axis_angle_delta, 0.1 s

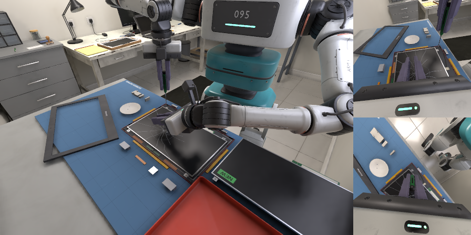R 313 -202 116, 0 0 -100, -53 85 0, 13. L 441 -141 62, -14 -85 -50, -99 16 0, 14. Base. Camera 801 195 443, -65 -46 -61, -56 83 -2

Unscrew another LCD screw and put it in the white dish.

right position: 0.0 0.0 0.0; rotation: 0.01 -0.02 -1.00 2.2; gripper: 0.0
left position: 0.0 0.0 0.0
